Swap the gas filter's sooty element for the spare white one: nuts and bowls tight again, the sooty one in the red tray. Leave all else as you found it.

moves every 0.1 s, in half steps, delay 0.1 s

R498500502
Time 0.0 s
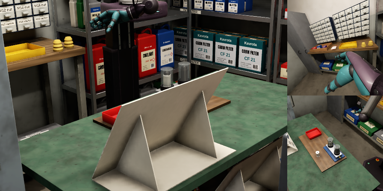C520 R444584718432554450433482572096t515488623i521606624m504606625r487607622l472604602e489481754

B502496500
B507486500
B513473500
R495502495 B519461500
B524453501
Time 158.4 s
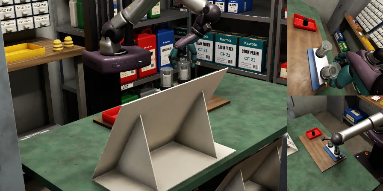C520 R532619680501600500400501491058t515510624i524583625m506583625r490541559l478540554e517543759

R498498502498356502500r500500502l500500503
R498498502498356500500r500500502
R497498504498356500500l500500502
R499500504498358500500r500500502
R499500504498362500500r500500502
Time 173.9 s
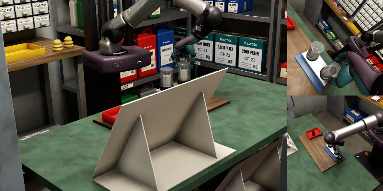C520 R532620681500600500409500541046t515515624i524576626m506577626r490543556l478541551e520550749

R496498501500392500500t500495500m500506500r500496504l501498505
R496498501500370500500t500498500m500503500r500499505l500499504
R496498501500360500500r500499503
R498498502500356502500r500501504l501499504
R498498502498354502500l501499504
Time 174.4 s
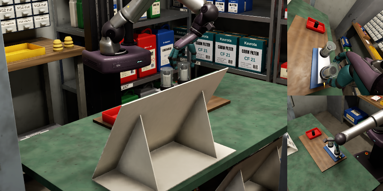C520 R532620680501600500404501471058t515510624i524583626m507583626r490541560l478540555e514539762

R500498502498354502500r500501503l501499504
R499500504498354500500r500500502
R499500504498358500500
R497500506500364498500r500499501
R497498504498382498500r500499501
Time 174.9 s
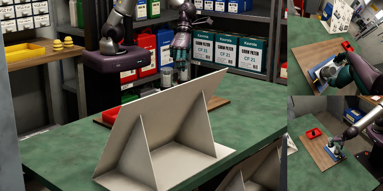C520 R532620680500600501476501403058t515510624i524583626m507583626r490541565l479539559e492523769

R498496502498404498500
R498496502496420497500r500499501
R498496502498428498500
R496496499498432498500e441494455
R496494497498434498500
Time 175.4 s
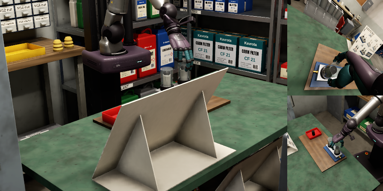C520 R533621681499600501545501411058t515510624i524583626m507583626r490540566l479539559e473517760

R496496499498434498500e453502453
R498496500498434498500
R498496500500430498500
R498496500500416498500
R498496500500398498500
